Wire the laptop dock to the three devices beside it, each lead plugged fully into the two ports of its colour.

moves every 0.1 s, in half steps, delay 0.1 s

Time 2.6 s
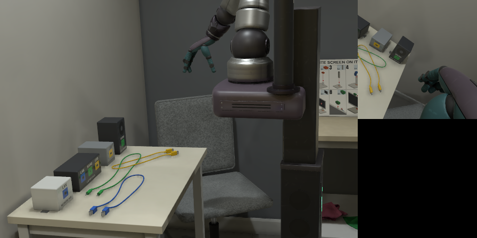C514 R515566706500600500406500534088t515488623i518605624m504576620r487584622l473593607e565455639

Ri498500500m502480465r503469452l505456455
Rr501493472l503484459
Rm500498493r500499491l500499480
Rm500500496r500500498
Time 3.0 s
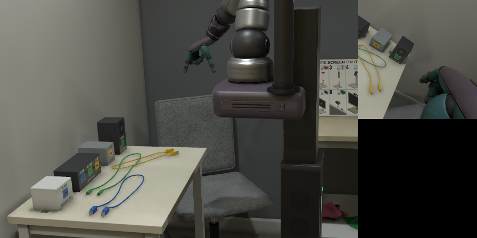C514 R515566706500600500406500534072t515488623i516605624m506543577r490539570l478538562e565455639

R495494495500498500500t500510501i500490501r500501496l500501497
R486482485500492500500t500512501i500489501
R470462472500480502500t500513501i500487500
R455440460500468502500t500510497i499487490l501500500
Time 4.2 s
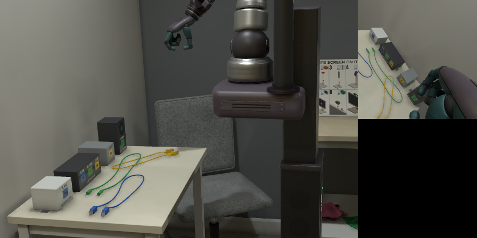C514 R496547689497600498403496475015t517526607i517568608m506544575r490540566l479539559e560453634

Rt499496500i500498500m500500499l500500501
Rt500501500l500500501
Rt500504499i500497500l501500500
Rt502515495i503487494m500500498r500500498l500500498
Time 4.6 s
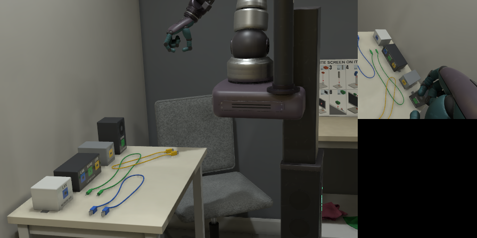C514 R496547689497600497404496473013t517526606i517565607m506543573r490540566l479539560e560453635

Rt501502499i501498499m500500501r501500500l500500499
Rt500498502i499504502r500500501l500500501
R501500498
hold
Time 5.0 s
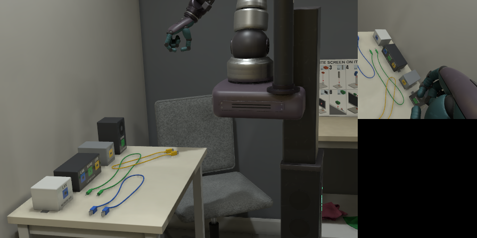C514 R496547689497600497404496473009t517530606i518563607m506543574r490540566l479539559e560453635

Rt500499500
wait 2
R490512486500502500500
R477530473500504500500
R456556449497506497500
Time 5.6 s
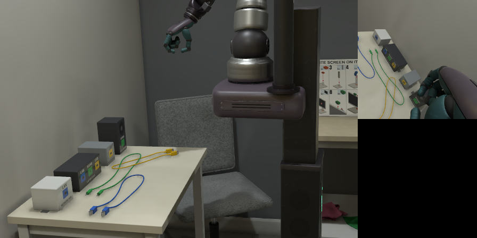C514 R495549688497600497403496474011t517528606i518565608m506543574r490540566l479539560e560453635

R440574435494508493500
R427586424493512487500
R424588420491512482500
R424588420490514478500
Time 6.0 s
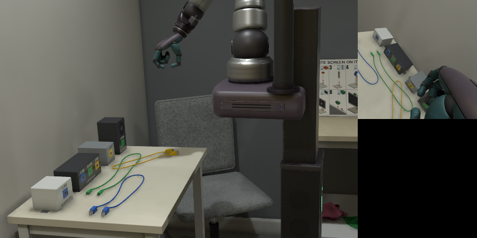C514 R482565674504600492402503481011t517528606i518565608m506543574r490540566l479539560e555455642

R425586422489514474500
R425584422489516472500
R423584423490516469500
R422586421491516471500
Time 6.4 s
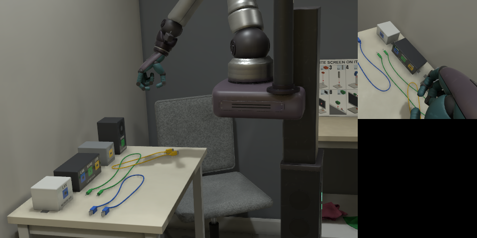C514 R469581660521596484402519489011t517528606i518565608m506543574r490540566l479539560e538460650

R424586420492516475500
R426586420494518483500
R428586419498520490500
R430588419500520500500
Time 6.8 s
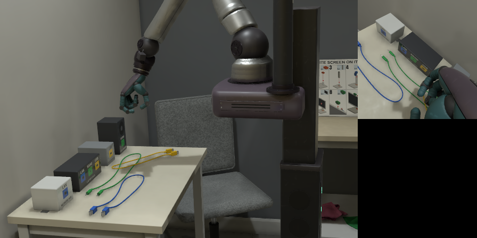C514 R457595647531592477405531497011t517528606i518565608m506543574r490540566l479539560e520466651

R430588419501520510500
R435588422501520520500
R437586423503520528500
R440588426503520534500
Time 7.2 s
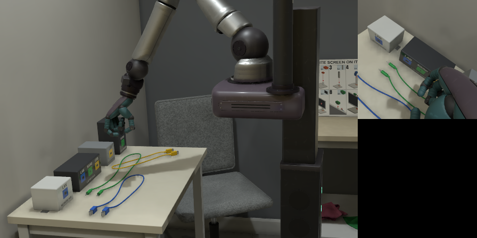C514 R443611633522594474404525509011t517528606i518565608m506543574r490540566l479539560e503478652

R442588428503520536500
R446590435500522533500
R452586442497520528500
R465572459497516519500
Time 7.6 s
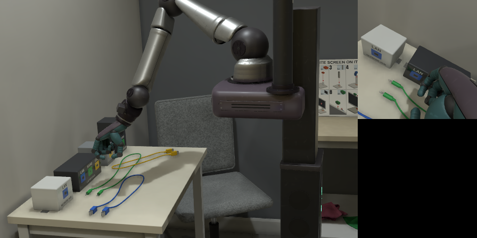C514 R431630618497596473403504523011t517528606i518565608m506543574r490540566l479539560e492507666

R480552478497510511500
R492526492
R500510498
hold
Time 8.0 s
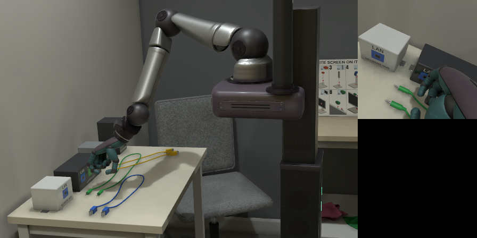C514 R428637615492596472404500527011t517528606i518565608m506543574r490540566l479539560e490518668

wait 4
R502498501
hold
hold
hold
R498506490501500506500
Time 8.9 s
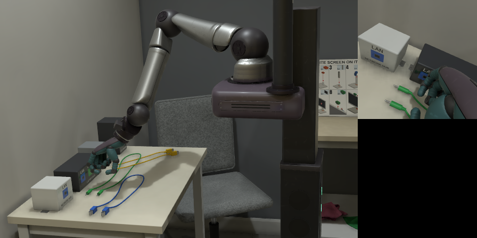C514 R428637616492596472404500527011t517528606i518565608m506543574r490540566l479539560e490518668

R495518479505498511500
R493534471506498517500
R492544469505498519500e496590509
R494550475504498516500
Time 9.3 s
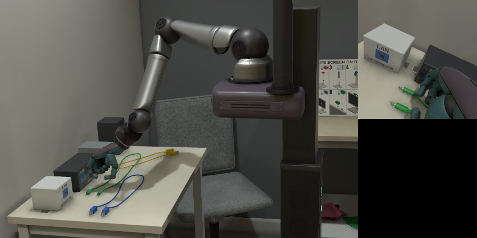C514 R426643611484595475404491526011t517528606i518565608m506543574r490540566l479539560e489529669

R496550483
R499540490
R501528496
R502514500
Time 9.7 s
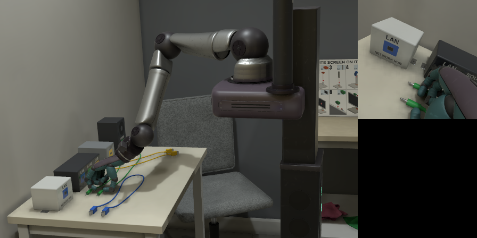C514 R425650609481595475404487525011t517528606i518565608m506543574r490540566l479539560e488538669

hold
hold
hold
Rt500500501
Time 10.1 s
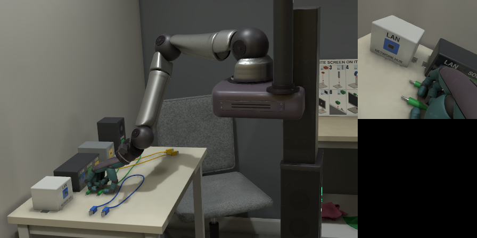C514 R425651609480595476404487525011t517529606i518565608m506543574r490540566l479539560e488539668

Rt500504501i500495500
hold
Rt500504500i501495500
Ri501495500
Ri501495500
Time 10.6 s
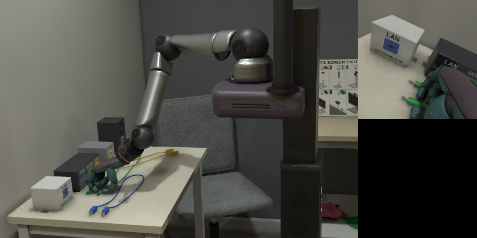C514 R425651609480595476404487525004t518533606i518561608m506543574r490540566l479539560e488539668

Rt499502501i500495500
Rt499503501i500495500
Rt500499500i500499499
Rt501509495i502490493m500500499r500500498l500500498
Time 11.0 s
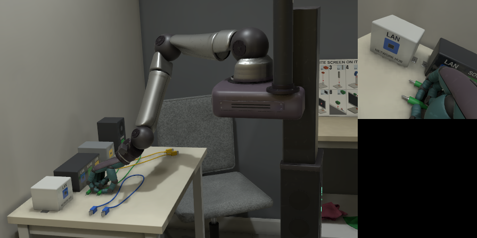C514 R425651609480595475404487525000t518534606i518556609m506543574r490540566l479539560e488539668

Rt502519488i504482486m500500497r500500497
Rt504525483i506477481l501500497
Rt503521486i505480484m500500497r500500497l501501497
Rt502517490i504483488m500500497r500500497
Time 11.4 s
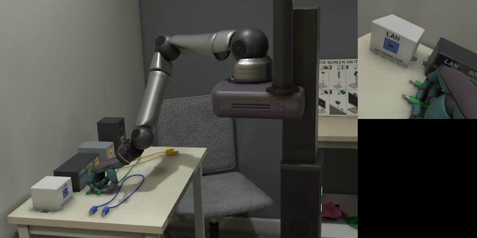C514 R425651609481595476404487525000t519536605i519555607m506543571r490540563l479539557e488539668

Rt501512494i503487492m500500497r500500497l501501498
Rt500509495i502489493m500500497r500500497l500500498
Rm500500497l500500498
Rm500500497r500501497l500500498
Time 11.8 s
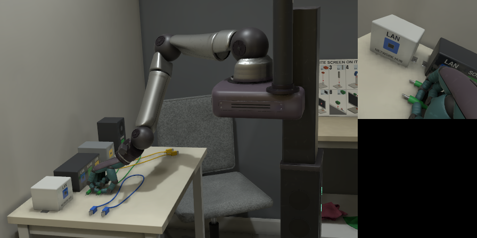C514 R425651609480595475404487525000t518536605i521555608m506543568r490540560l479540554e488539668

hold
Rm500500497r500501498l500501498
hold
hold
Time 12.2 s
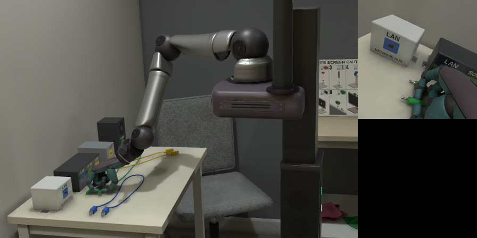C514 R425651609480595476404487525000t517536605i523555607m506543565r490541558l478541552e488539668

Rt503510494m500501499r500501499l500501499
hold
hold
Rm500501500r499501499
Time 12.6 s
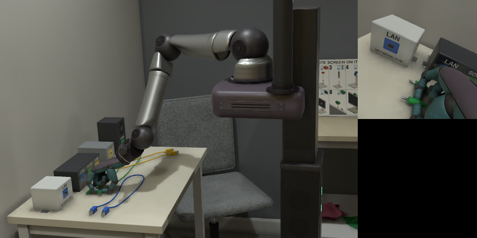C514 R425651609480595476404487525000t518536605i523555607m506544563r490542556l478542551e488539668

hold
hold
R502498500
R502486501
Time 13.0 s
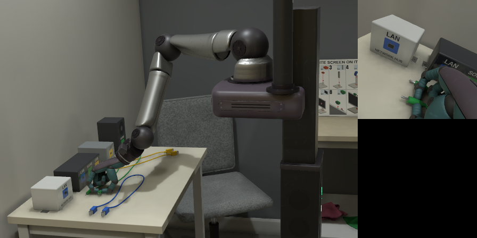C514 R425651609480595476404487525000t518536605i523555607m506545563r490543556l478542551e488539668

R503472505498502500500
R510450524498506500500
R520436545500514500500
R530434571502526500500e536436530
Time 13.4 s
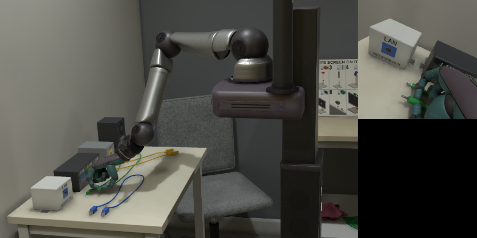C514 R426645611480595475405487528000t518536605i523555607m506545563r490543556l478542551e490532671

R537442588503538497500e541438531
R542454601505548495500t503513493i499488493e540448527
R543466605505550495500t503515491i499486491e536458522
R544476607505552495500t504517489i501484489e534462520
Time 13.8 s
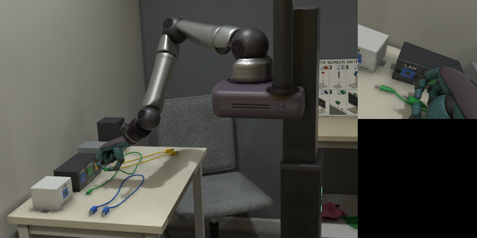C514 R432635628477596483414488550000t519536605i520555607m506545563r490543556l478542551e498522676

R544482608504552493500t503519488i503483488e534470518
R542486609504552493500t503521486i504481486
R542492609502552493500t503522485
R540496609502552493500i504480485
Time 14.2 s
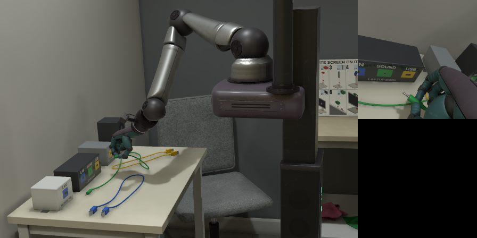C514 R440632648476597493434490575000t520536605i519555607m506545563r490543556l478542551e504517679

R540498609502552491500t502519488i504483489m500500499r500501500e528486513
R538500610502552491500t501514491i503487492r500501499l500500499e526490512
R538502610502554491500t501515490i503486491e526494514
R536504609500554492500t500512493i502490494e521500511
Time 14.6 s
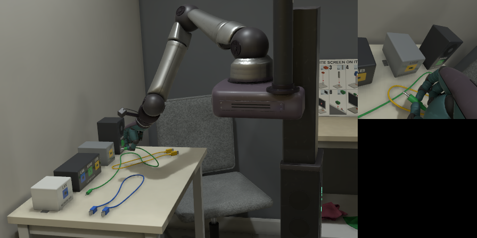C514 R446632666479598500458491590000t521536605i519555607m506545562r490543555l478542551e508515681

R533508607500554492500t500511494e517502510
R533512607498556490500t500510494i501491495e513508509
R531514606498556490500r500500501l501500501e509520510
R526518603496558491500t501510494e507528511
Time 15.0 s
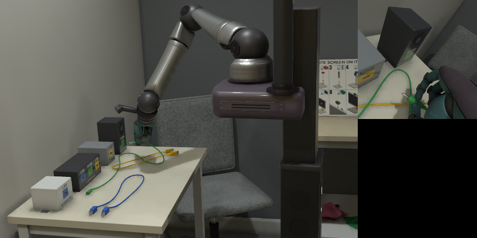C514 R453634686485599505491493599000t520536605i520555608m506545562r490543555l478542550e512515683

R521522598496558493500m500500501e500536508
R513526585496556493500e493548506
R505526569497550495500
R499522544497538495500
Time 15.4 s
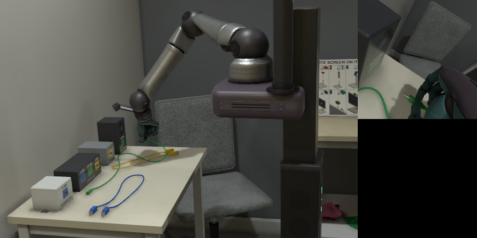C514 R457639706493600506531496595000t520536605i519555608m506545563r490543556l478542551e512524685

R496516524499526496500
R496508507
hold
hold
